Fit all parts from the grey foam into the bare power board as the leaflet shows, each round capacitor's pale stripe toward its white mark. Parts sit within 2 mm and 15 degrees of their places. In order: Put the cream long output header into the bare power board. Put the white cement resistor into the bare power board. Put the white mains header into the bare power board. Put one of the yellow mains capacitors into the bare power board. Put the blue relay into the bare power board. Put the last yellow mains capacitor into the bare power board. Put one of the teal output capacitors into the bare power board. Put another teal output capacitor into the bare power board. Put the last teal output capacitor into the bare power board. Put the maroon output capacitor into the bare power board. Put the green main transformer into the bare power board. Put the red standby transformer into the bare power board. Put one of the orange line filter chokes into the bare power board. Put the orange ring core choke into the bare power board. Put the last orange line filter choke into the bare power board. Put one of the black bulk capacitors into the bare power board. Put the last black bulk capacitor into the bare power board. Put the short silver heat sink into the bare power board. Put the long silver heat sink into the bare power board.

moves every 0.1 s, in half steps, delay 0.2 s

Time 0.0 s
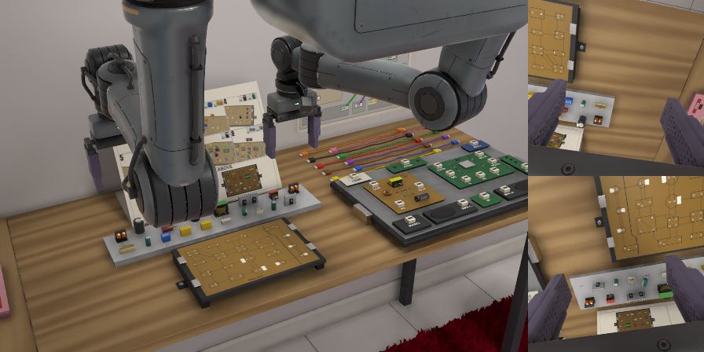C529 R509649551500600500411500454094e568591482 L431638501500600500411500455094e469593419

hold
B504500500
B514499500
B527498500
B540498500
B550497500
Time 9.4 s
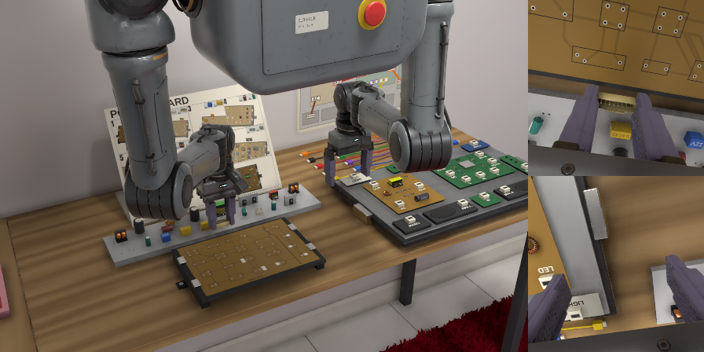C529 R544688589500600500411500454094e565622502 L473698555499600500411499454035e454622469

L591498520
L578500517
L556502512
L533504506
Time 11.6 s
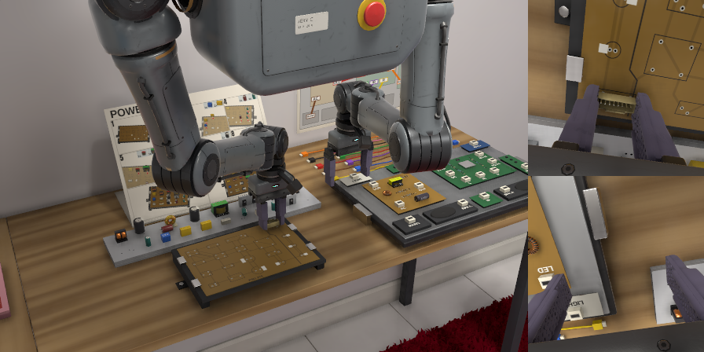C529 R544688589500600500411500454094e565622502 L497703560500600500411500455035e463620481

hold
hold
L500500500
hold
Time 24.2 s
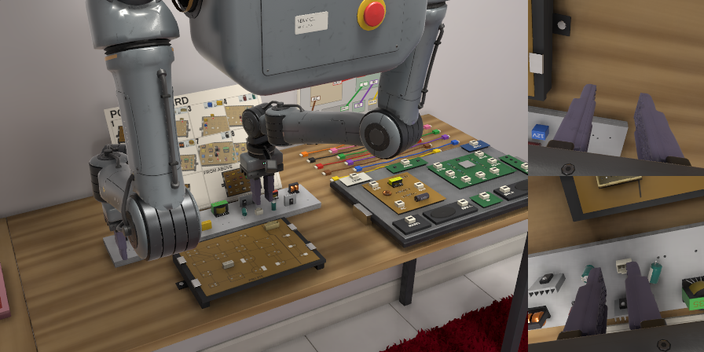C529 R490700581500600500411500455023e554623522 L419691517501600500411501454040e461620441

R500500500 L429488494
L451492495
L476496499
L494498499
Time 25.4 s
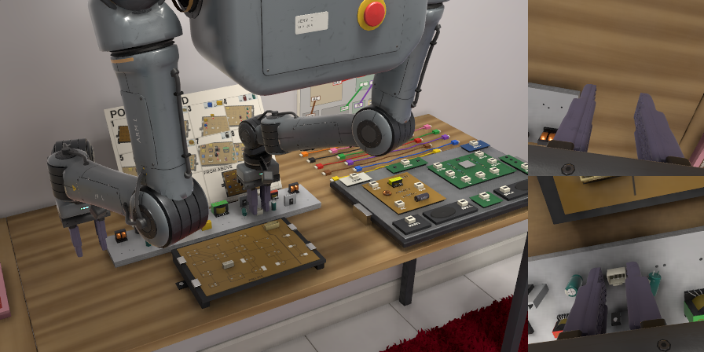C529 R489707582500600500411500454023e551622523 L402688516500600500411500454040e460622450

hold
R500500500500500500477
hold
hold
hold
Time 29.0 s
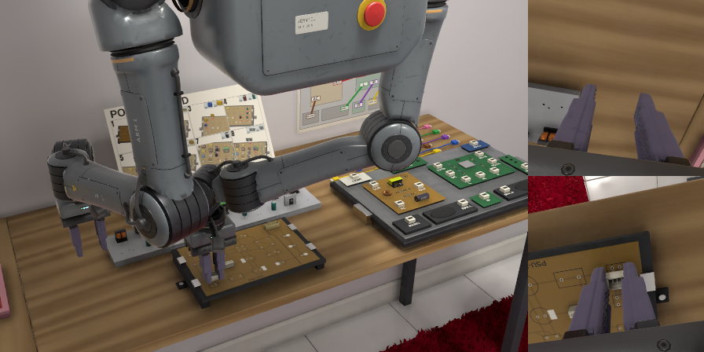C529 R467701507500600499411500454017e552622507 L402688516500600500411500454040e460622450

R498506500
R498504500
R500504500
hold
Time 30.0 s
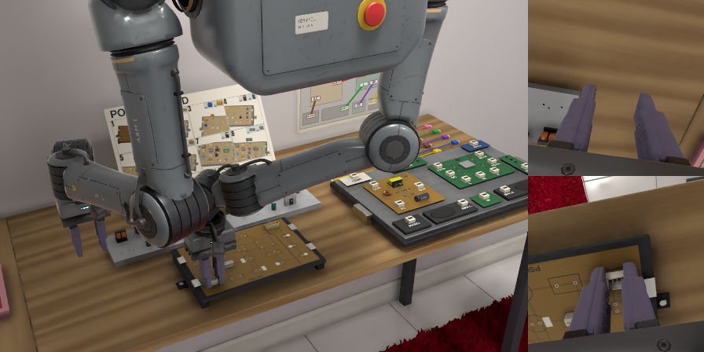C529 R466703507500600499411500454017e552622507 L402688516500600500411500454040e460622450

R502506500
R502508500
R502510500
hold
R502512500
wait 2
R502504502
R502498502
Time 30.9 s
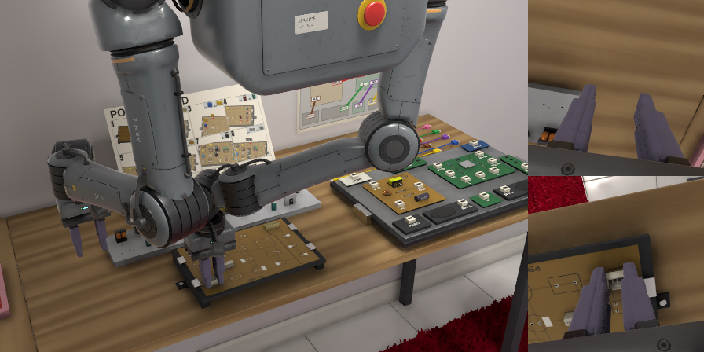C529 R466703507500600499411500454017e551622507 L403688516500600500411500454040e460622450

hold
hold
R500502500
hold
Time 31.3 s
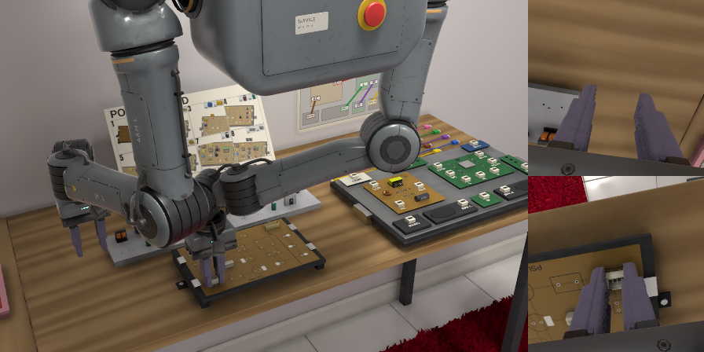C529 R467703507500600499411500454017e552622507 L403688516500600500411500454040e460622450

R500502500
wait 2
R500500502
hold
R502502500
hold
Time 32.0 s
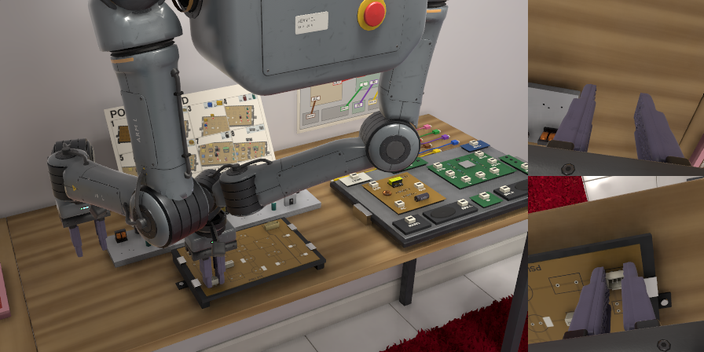C529 R467703507500600499411500454017e552622507 L402688516500600500411500454040e460622450

R500504498
R500506500500500498500
hold
R500502500
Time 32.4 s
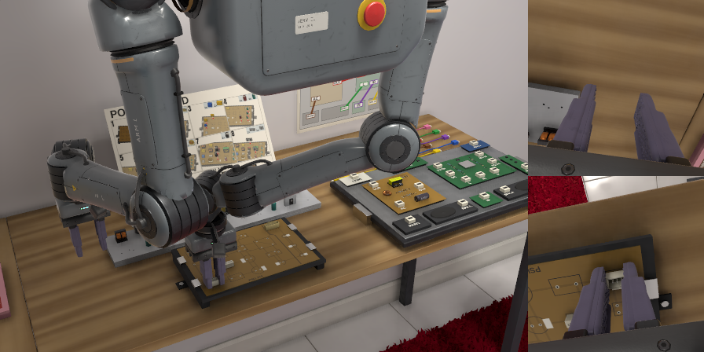C529 R467704507501600499411500454017e551622507 L402688516500600500411500454040e460622450

R500502500
hold
hold
R500502500500500500510
R500502500500500500509
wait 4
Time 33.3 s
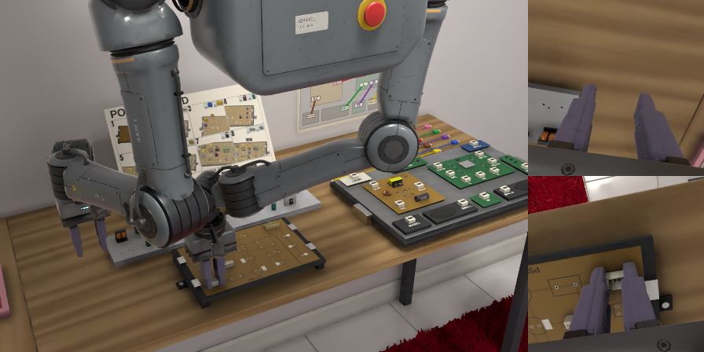C529 R467704507501600499411500454017e551622507 L402688516500600500411500454040e460622450

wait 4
R500498500
R500496500
R500488500
R500476500
R500478500
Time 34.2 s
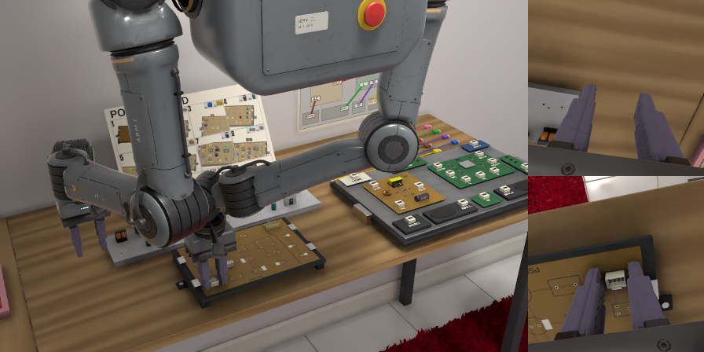C529 R467704507501600499411500454026e551622507 L402688516500600500411500454040e460622450

R500490500
Re506502515
hold
R498498514500500500512e506502519
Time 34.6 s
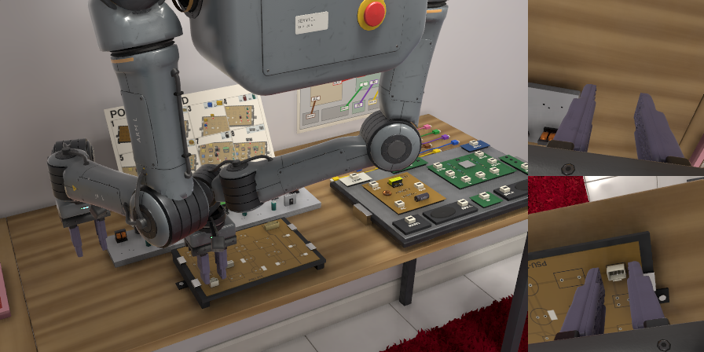C529 R467700507501600499411500454026e552622508 L402688516500600500411500454040e460622450

R492492541e503500524
R488490576
R482494595
R481500599
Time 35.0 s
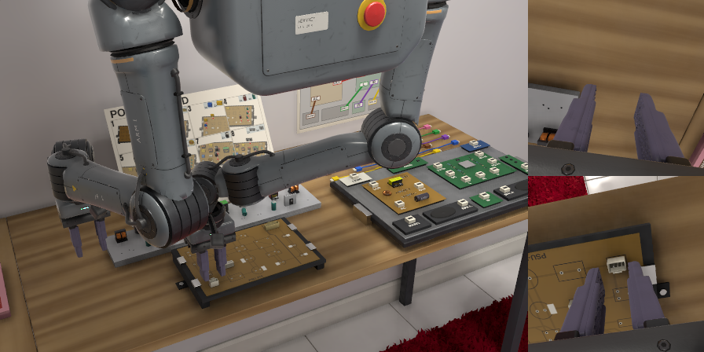C529 R466699514501600499411500454034e553622514 L402688516500600500411500454040e460622450

R481500603
R481498605502500502500
R481498603
R483500602
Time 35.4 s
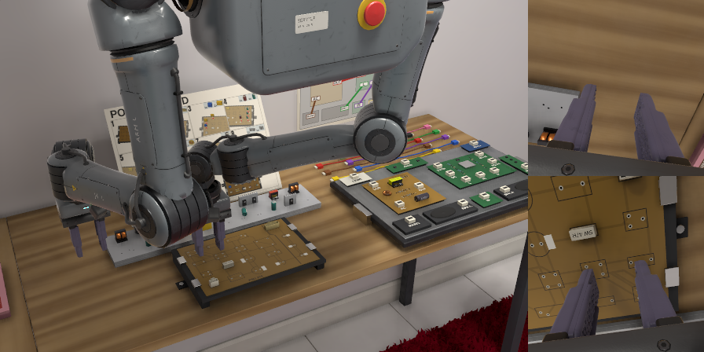C529 R462699533501600499411500454038e548622517 L402688516500600500411500454040e460622450

R483500600
R484502588
R489506562
R494508537
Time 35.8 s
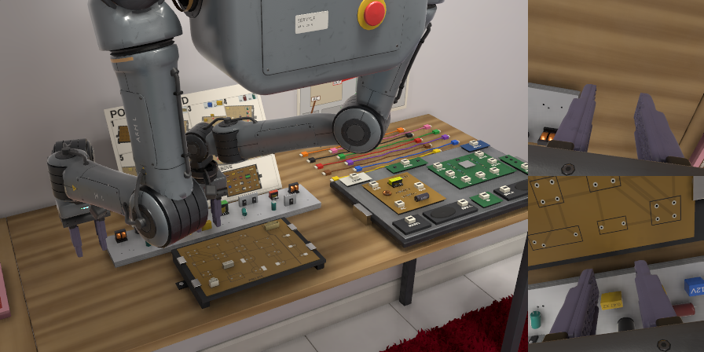C529 R458699558500600499411500454038e538619526 L402688516500600500411500454040e460622450

R498506516
hold
R500500498
hold
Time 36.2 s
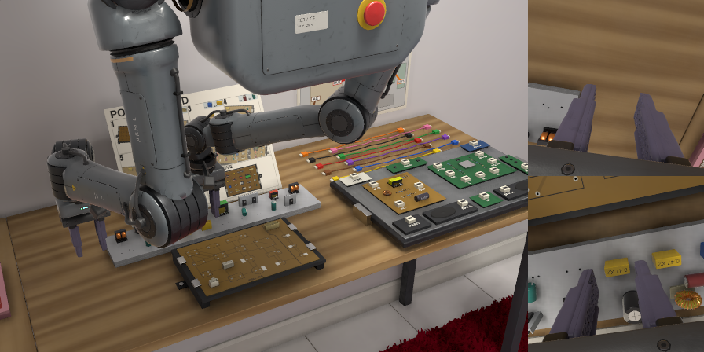C529 R457700565500600499411500454038e535618529 L402688516500600500411500454040e460622450

hold
hold
hold
Re503500510
hold
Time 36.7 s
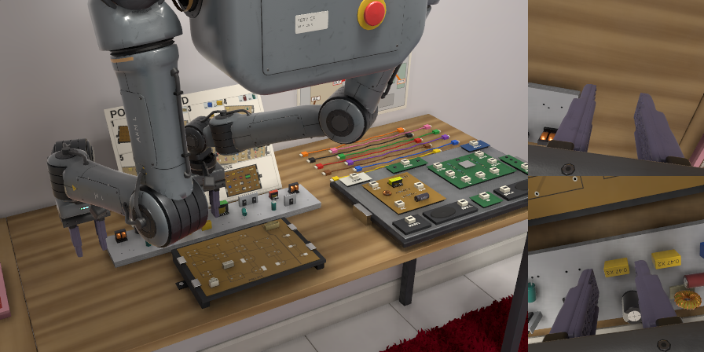C529 R457700565500600500411500454038e535618529 L402688516500600500411500454040e460622450

R500512502
R500532500e491496513
R500536498
R502528500
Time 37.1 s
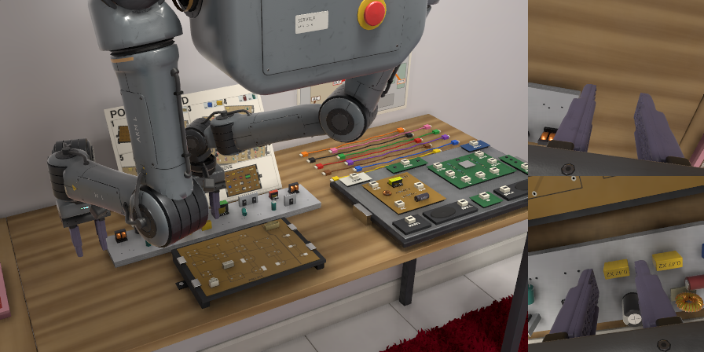C529 R457704565500600500411500454038e535617531 L402688516500600500411500454040e460622450

R500516500 L500500500
hold
hold
R500500500500500500462
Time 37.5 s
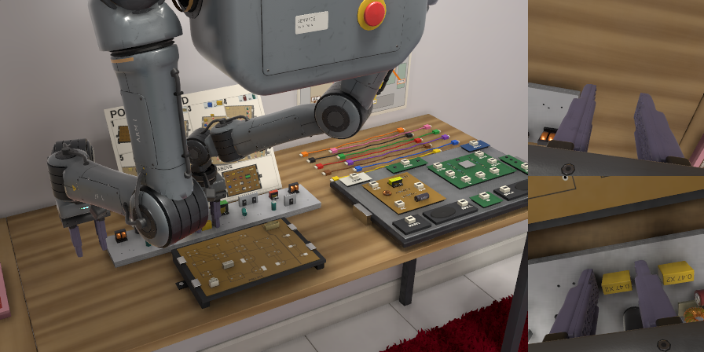C529 R457708565500600500411500454038e533617532 L402688516500600500411500454040e460622450

hold
hold
hold
hold
hold
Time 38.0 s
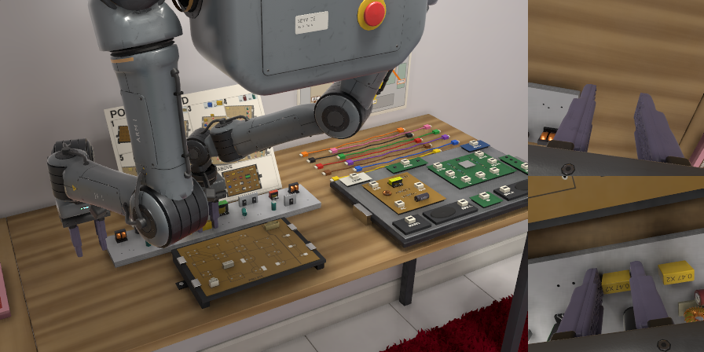C529 R457708565500600500411500454026e533617532 L402688516500600500411500454040e460622450

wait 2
R500486498
R501474494
R510474467
R519480436
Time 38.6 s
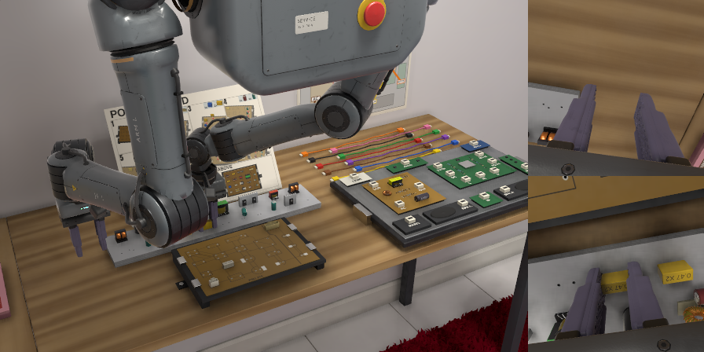C529 R457706565500600500411500454025e534617532 L402688516500600500411500454040e460622450

R525482415
R525482417
R517486438
R512490458
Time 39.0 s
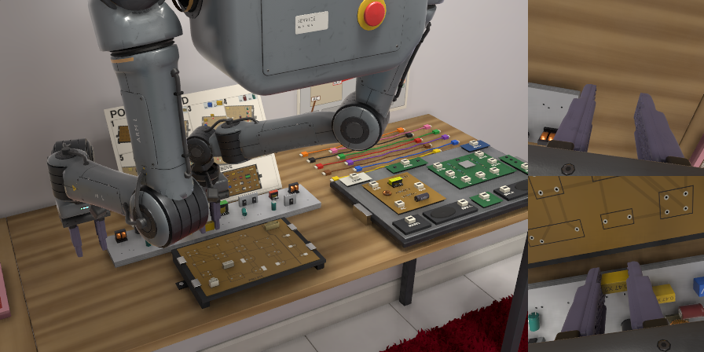C529 R461701553500600500411500454025e543621525 L402688516500600500411500454040e460622450

R506494479
hold
hold
hold
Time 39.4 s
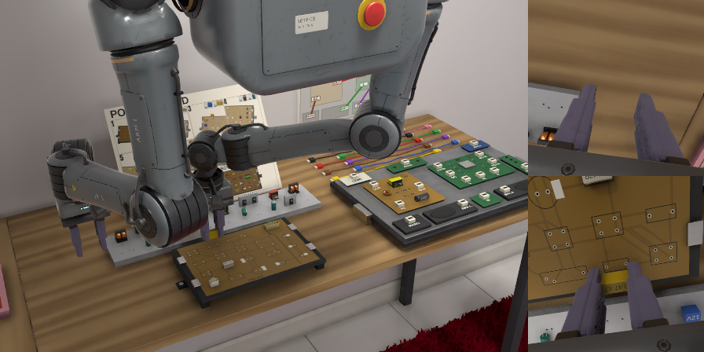C529 R463699543500600500411500454025e549622520 L402688516500600500411500454040e460622450

R498510500502500500500
R500518500504500502500
R500516500
R500510500
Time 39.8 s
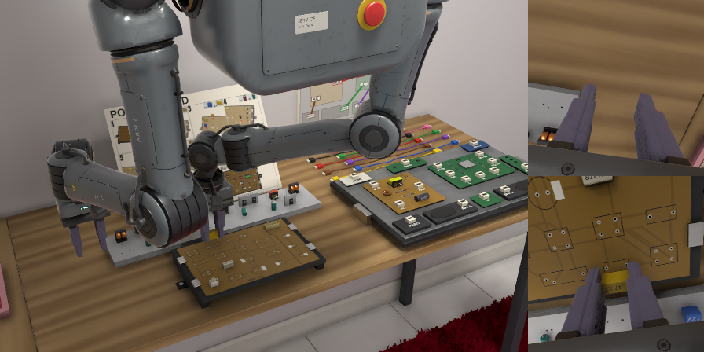C529 R463700543500600500411500454025e548622521 L402688516500600500411500454040e460622450

R498508500
R500506500
R500504500
R502504500
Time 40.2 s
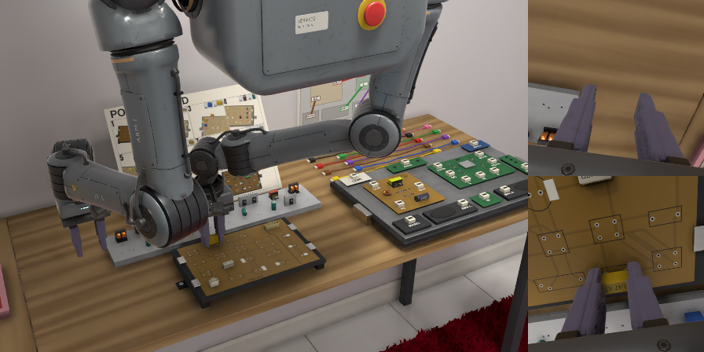C529 R463702543499600502411500454025e548622522 L402688516500600500411500454040e460622450

hold
hold
R500500500
R498500500
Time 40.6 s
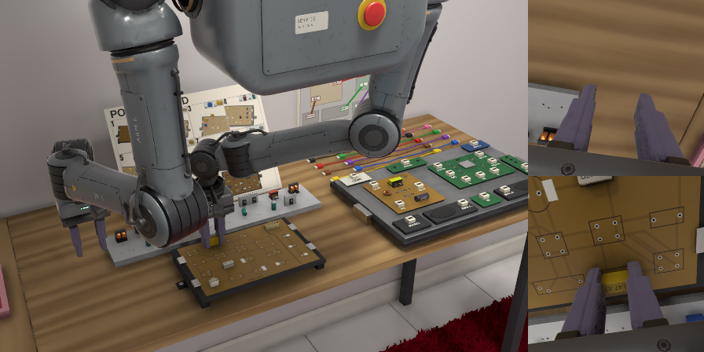C529 R463703543499600502411500454025e548622521 L402688516500600500411500454040e460622450

hold
R500502502
hold
R500502500
R500504500
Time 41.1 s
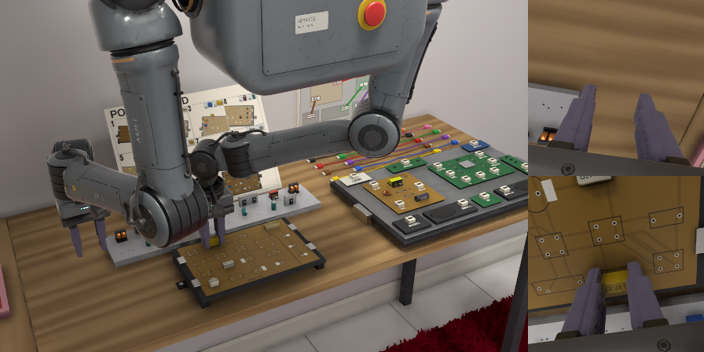C529 R463703543499600501411500454025e548622521 L402688516500600500411500454040e460622450

R500506500
hold
hold
R500502500500500500517
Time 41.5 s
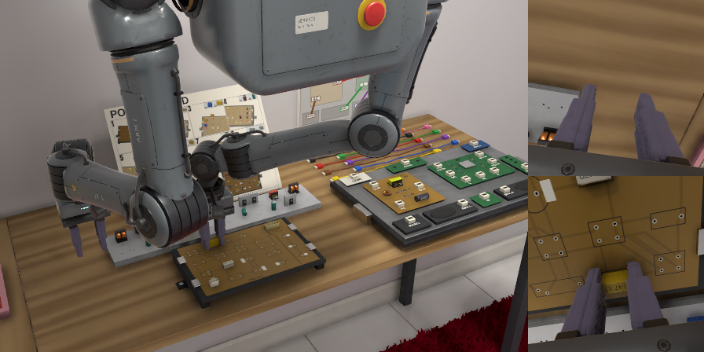C529 R463704543499600501411500454025e548622522 L402688516500600500411500454040e460622450

hold
hold
hold
hold
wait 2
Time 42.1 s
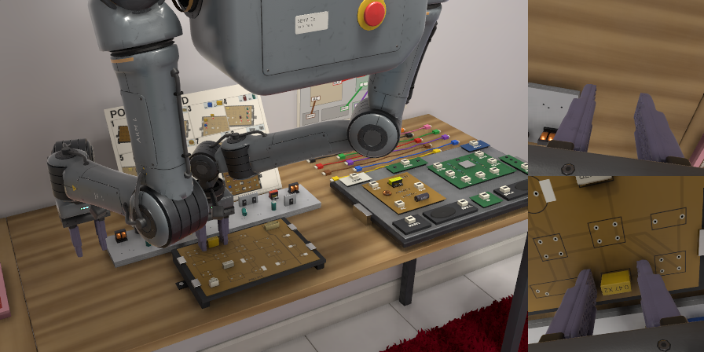C529 R463704543499600502411500454042e548622522 L402688516500600500411500454040e460622450

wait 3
R500498500
R500496500
R500488500 L507504509500500500492
R500478500 L521508528
R507460505 L537514546
R519436512 L551518561
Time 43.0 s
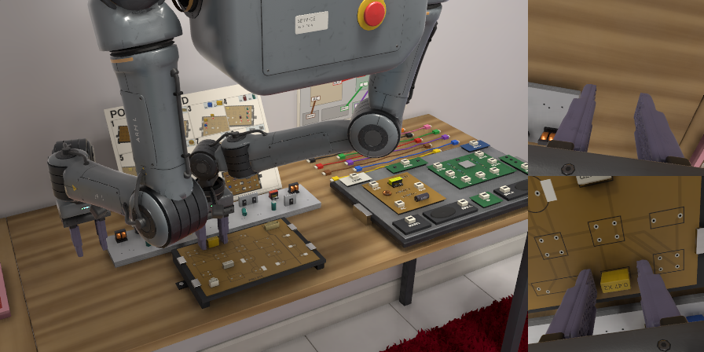C529 R463703543499600501411500454042e548622521 L403689517500600500411500454040e459622450

R543440525 L558522568
R573470544 L560522570
R591492554 L560522572
R597498558 L560522572
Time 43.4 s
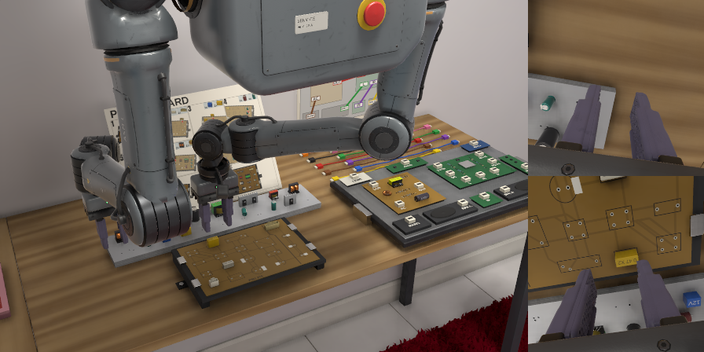C529 R470691547499600502411500454042e558623519 L415693531500600499411499454032e451623453

R595498556 L556522568
R595498556 L553520565e477498547
R595498556498500498500 L546516553
R595498556 L530510537
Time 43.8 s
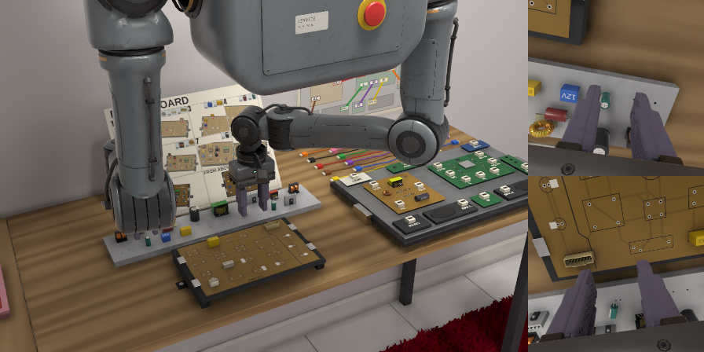C529 R489690557499600501411500454042e568623514 L427698544500600500411499454032e447623460

R595498554 L518506520
R595496556 L509502507
R593496556 L502500502
R593496556
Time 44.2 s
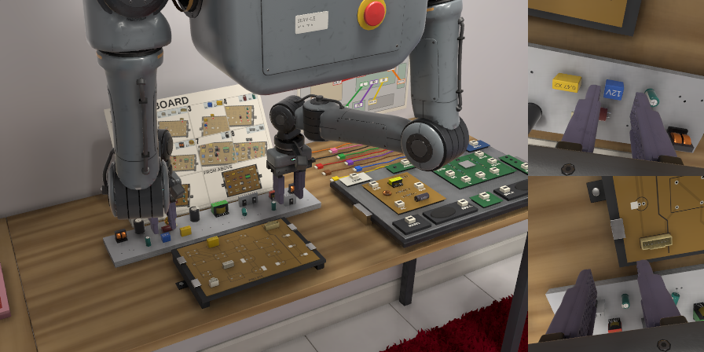C529 R510690570499600500411499454042e572621505 L434700553500600500411500454032e445622467

R593498556
R591498554
R576496546
R554498532500500498500
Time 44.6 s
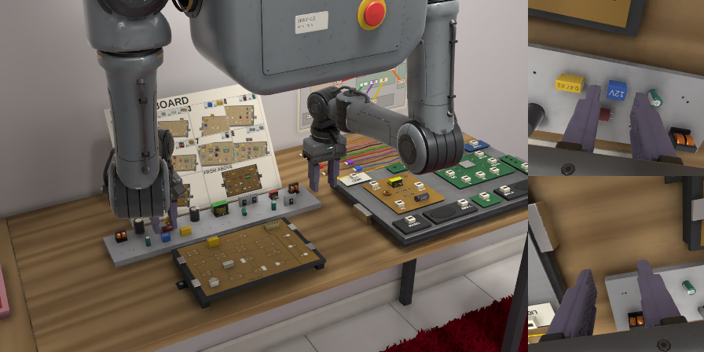C529 R531689582499600500411499454042e568621501 L434700553500600500411500454032e445622467

R532498519
R513498509
hold
hold
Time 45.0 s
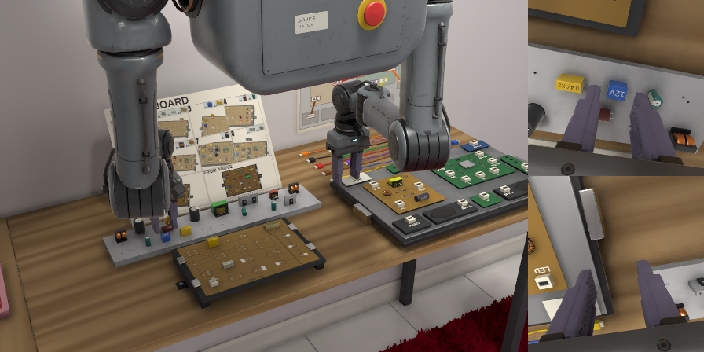C529 R544688589500600500411500454042e564622503 L434700553500600500411500454032e445622467

L498520500
L498538498
L498534498
L500524500
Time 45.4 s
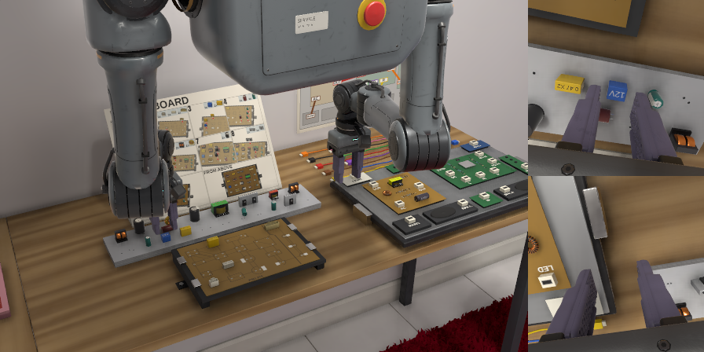C529 R544688590500600500411500454042e565622503 L434702553500600500411500454032e445622468

L502512500
hold
hold
L498500500500500500468
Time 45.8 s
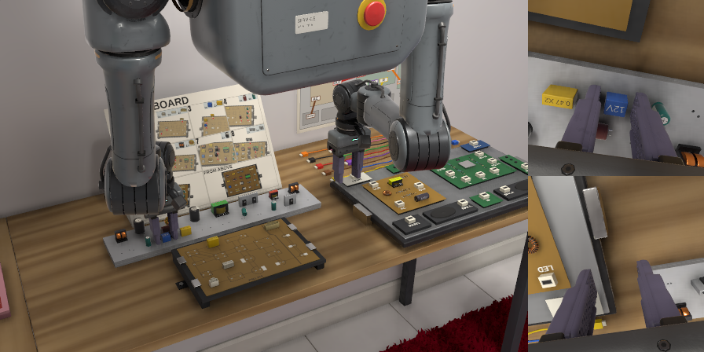C529 R544688590500600500411500454042e565622503 L434708553500600500411500454032e443622469

hold
hold
hold
hold
hold
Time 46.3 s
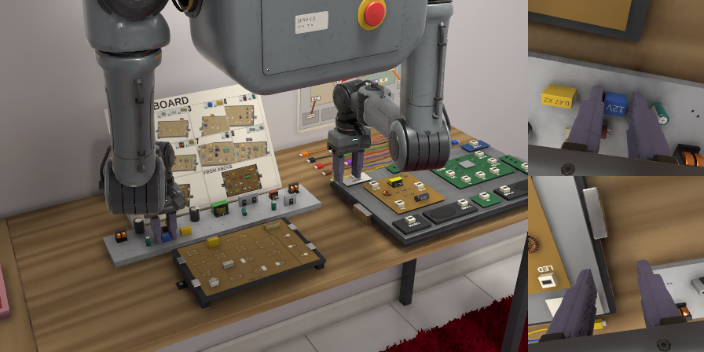C529 R544688589500600500411500454042e565622503 L434708553500600500411500454020e443622469

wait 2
L502486500
L506474495
L521474474
L540478447
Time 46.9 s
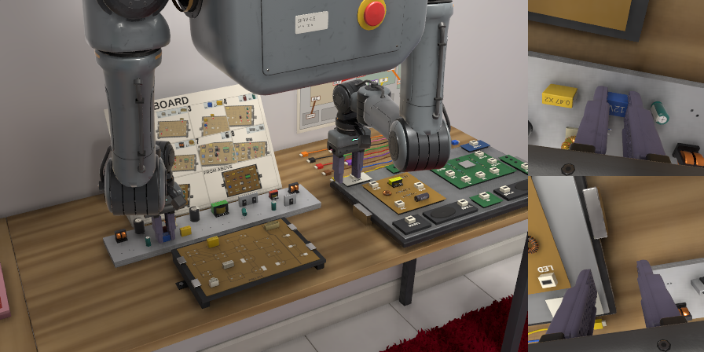C529 R544688590500600500411500454042e565622503 L434705553500600500411500454019e444622468

R502502498 L556484427
L562490421
R500500500 L562492421
L560490421
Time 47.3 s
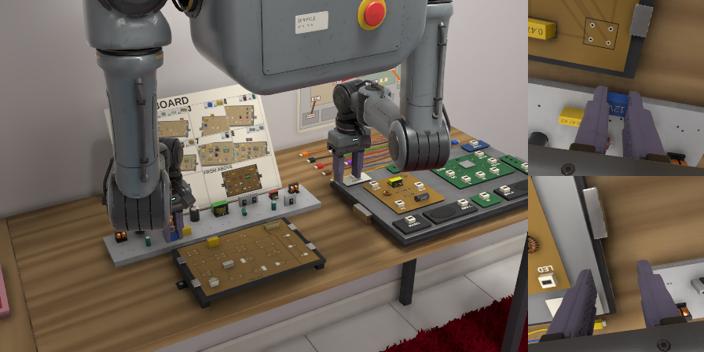C529 R544688589500600500411500454042e565622503 L444701541500600500411500454019e448622452

L560490423
L557492429
L542494447
L528496465
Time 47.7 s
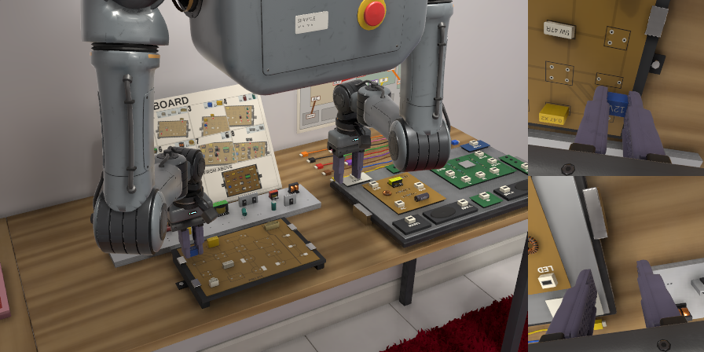C529 R544688589500600500411500454042e565622503 L455699525500600500411500454019e447620439

L514498484
L506500495
hold
hold
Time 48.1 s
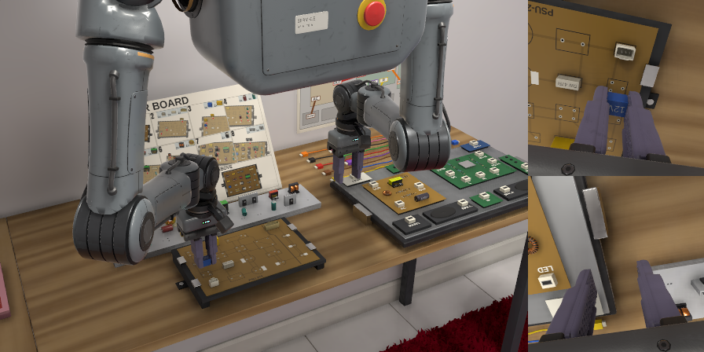C529 R544688589500600500411500454042e565622503 L462698517500600500411500454019e444618432

L500512498500502500500
L500520496502502500500
L498518498
L498514500
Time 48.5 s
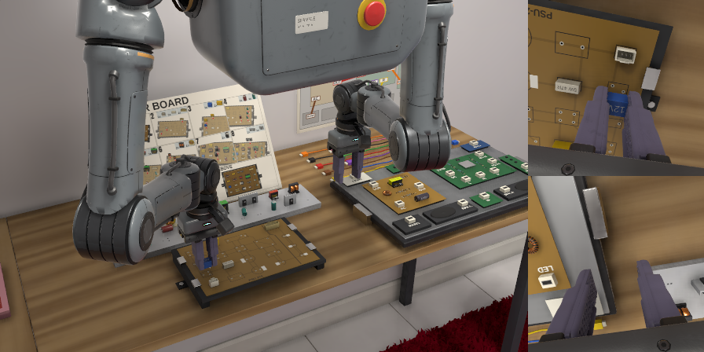C529 R544688590500600500411500454042e565622503 L462700516500600500411500455019e443618432

L500510502
L500506502
L500504500
hold
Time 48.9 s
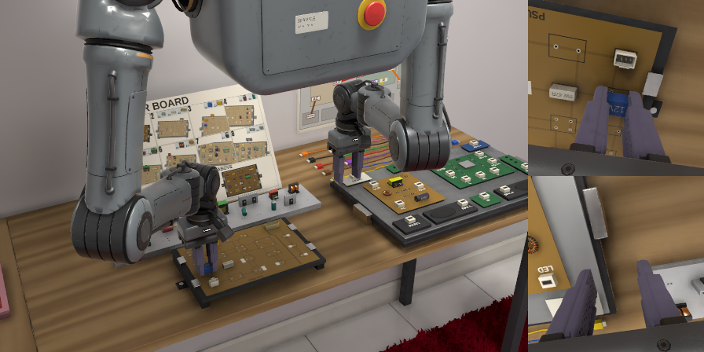C529 R544688589500600500411500454042e565622503 L462703516500600501411500455019e443618433

L500502498
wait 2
L498500500
L500500502
L502502502
hold
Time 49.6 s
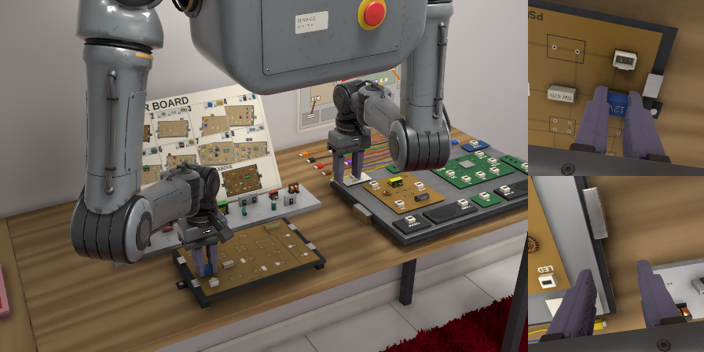C529 R544688589500600500411500454042e565622503 L462703516500600501411500455019e443618433

L500502500
L500504498
L500506500
L500504500
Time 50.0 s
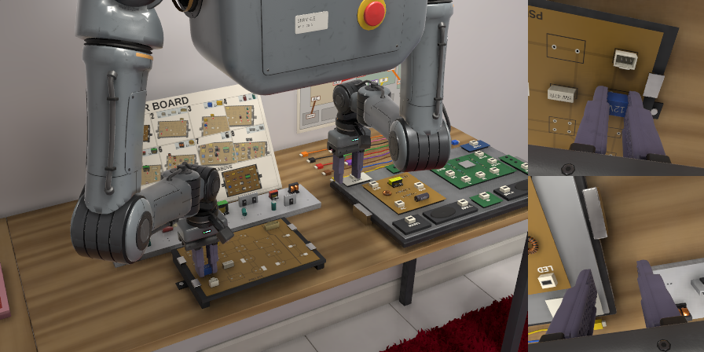C529 R544688589500600500411500454042e565622503 L462704516500600501411500455019e443618433

hold
hold
L502502500500500500510
L502502500500500500509
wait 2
